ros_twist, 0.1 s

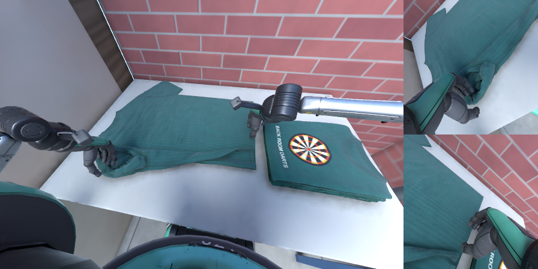R 483 -105 874, -8 1 -100, 100 -1 -8, 41, tips 15 19 124, 21 74 125, 4 75 125, -13 75 121, -28 77 109. L 259 362 871, -42 0 -91, -91 1 42, 36, tips 15 -21 124, 21 -72 125, 4 -72 125, -12 -73 121, -28 -74 109. Base. Head 10 45. Camera 140 14 1272, 59 12 -80, 17 -98 -2

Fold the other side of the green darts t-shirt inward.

right_twist: {linear: {x: 0.000, y: 0.000, z: 0.000}, angular: {x: 0.00, y: 0.00, z: 0.00}}
right_gripper: {position: 0.041}
right_thumb: {thumb_x: 0.000, thumb_y: 0.000, thumb_z: 0.000}
right_index: {index_x: 0.000, index_y: 0.000, index_z: 0.000}
right_middle: {middle_x: 0.000, middle_y: 0.000, middle_z: 0.000}
right_ring: {ring_x: 0.000, ring_y: 0.000, ring_z: 0.000}
right_little: {little_x: 0.000, little_y: 0.000, little_z: 0.000}
left_twist: {linear: {x: 0.027, y: 0.003, z: 0.013}, angular: {x: -0.05, y: -0.20, z: -0.01}}
left_gripper: {position: 0.036}
left_thumb: {thumb_x: 0.000, thumb_y: 0.000, thumb_z: 0.000}
left_index: {index_x: 0.000, index_y: 0.000, index_z: 0.000}
left_middle: {middle_x: 0.000, middle_y: 0.000, middle_z: 0.000}
left_ring: {ring_x: 0.000, ring_y: 0.000, ring_z: 0.000}
left_little: {little_x: 0.000, little_y: 0.000, little_z: 0.000}
cmd_vel: {linear: {x: 0.000, y: 0.000}, angular: {z: 0.00}}
head: {pan: 0.00, tilt: 0.00}
